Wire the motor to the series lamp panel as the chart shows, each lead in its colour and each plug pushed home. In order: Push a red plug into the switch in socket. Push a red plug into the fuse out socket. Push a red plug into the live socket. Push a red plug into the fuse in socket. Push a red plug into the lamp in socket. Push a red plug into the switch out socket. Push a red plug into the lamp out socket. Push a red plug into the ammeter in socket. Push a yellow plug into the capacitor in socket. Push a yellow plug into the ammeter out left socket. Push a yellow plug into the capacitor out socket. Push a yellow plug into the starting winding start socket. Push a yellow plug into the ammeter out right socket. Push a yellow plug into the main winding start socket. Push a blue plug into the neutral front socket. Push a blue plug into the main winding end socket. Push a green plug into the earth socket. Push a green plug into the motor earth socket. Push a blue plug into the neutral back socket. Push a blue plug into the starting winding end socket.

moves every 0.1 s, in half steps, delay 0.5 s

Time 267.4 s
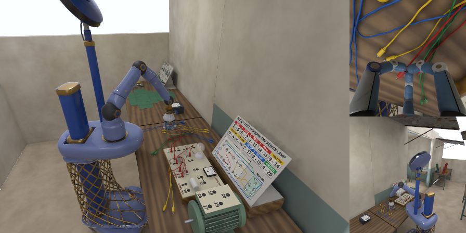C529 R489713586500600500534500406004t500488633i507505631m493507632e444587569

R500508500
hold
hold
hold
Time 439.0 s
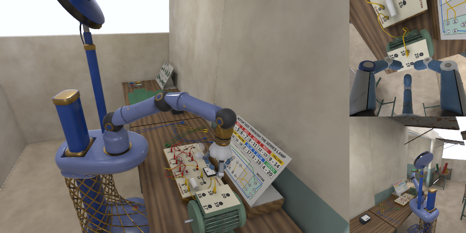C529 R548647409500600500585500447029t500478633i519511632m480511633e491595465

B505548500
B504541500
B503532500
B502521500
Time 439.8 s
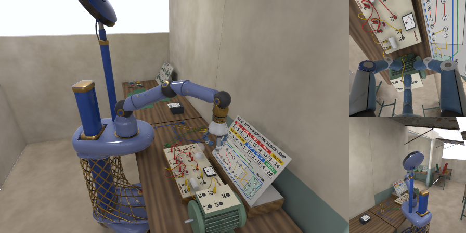C529 R553647448500600500584500447029t500478633i519511632m480511633e495595504

hold
hold
hold
hold
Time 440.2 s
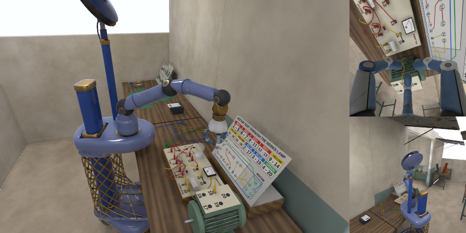C529 R553647450500600500584500446029t500478633i519511632m480511633e495595506

R502504512500496500500
R503510528500488500500
R505520552500478500500
R507528573500470500500
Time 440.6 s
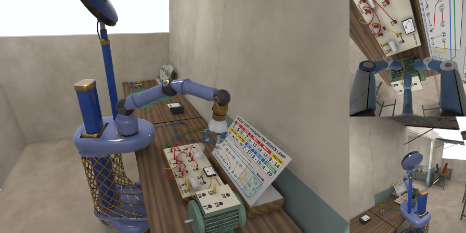C529 R553647450500600500584500447029t500478633i519511632m480511633e495595506

R511536592500462500500
R513542604500458500500e495482584
R513544609500456500500e493488581
R511544610500454500500
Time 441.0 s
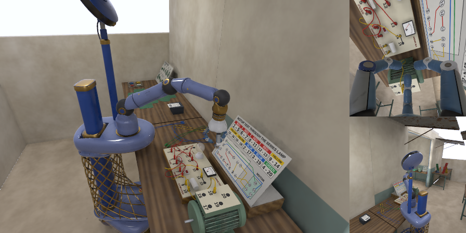C529 R554650456500600500589500454029t500478633i519511632m480511633e496593512

R511544610500454500500
R513544609499456503500
R513544609499456503500e492504557
R513544609500454500500e491506555
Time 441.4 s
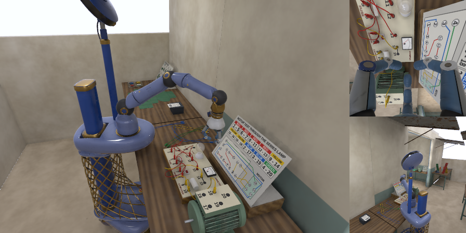C529 R556659477501600500599500483029t500478633i519511632m480511633e494589529

R511544610502454499500e491506550
R513546609502456499500
R513548609500456500500
R512546607500456500500
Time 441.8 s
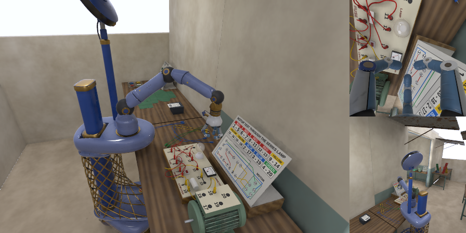C529 R559668501500600500599500516029t500478633i519511632m480511633e492587543

R512546607500456500500
R512550607502456499500e501530540
R512550607502456499500e502536542
R512550607500456500500
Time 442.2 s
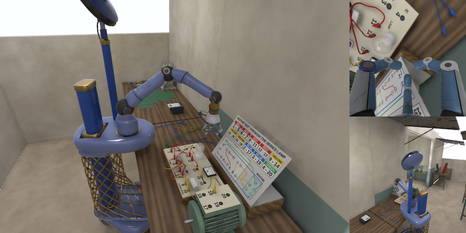C529 R561679525500600500587500549029t500478633i519511632m480511633e490590553

R512550607500456500500
R513552609502454499500
R513550609502454499500
R513550604502456499500
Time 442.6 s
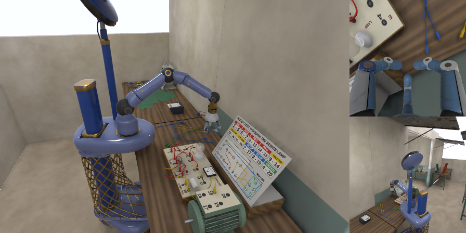C529 R564689548500600500567500574029t500478633i519511632m480511633e490596561

R512550603502458499500e510570527
R511550601502460499500
R510546587502464499500
R510540565502472499500
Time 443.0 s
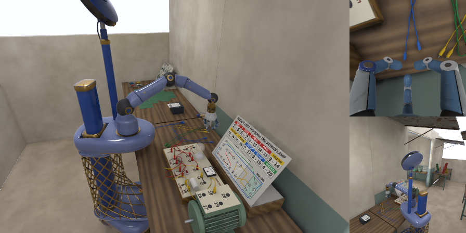C529 R566700571500600499538501592029t500478633i519511632m480511633e492606568

R506530540502484499500
R503518519502492499500
R503508505
R503502501
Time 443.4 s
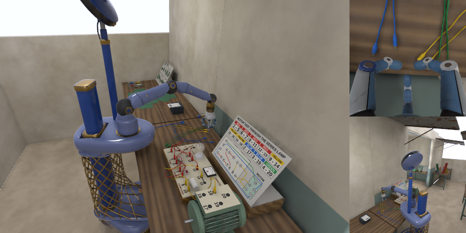C529 R568709590499600499512501599029t500478633i519511632m480511633e493618572

hold
hold
hold
R494510501502502499500
